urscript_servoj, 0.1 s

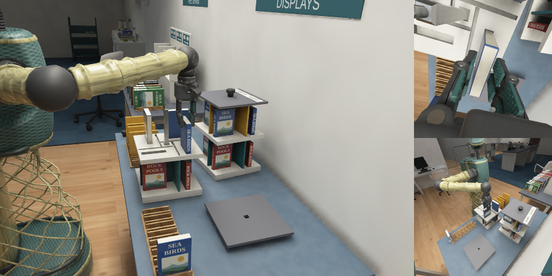R joints 123 72 63 105 -80 -92 -54, 668 -494 313, 0 0 -100, 100 -9 0, 30. Torso joints 602. Base. Camera 275 -1562 725, 38 84 -39, 92 -40 4
servoj([2.1492, 1.2634, 1.1014, 1.8364, -1.3882, -1.6071, -0.9407])
rq_move(187)
set_torso([0.602])
set_base([0.000, 0.000, 0.0000])

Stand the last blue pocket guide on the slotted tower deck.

servoj([2.1643, 1.2600, 1.1046, 1.8305, -1.3786, -1.6232, -0.9428])
set_base([0.000, 0.000, 0.0002])
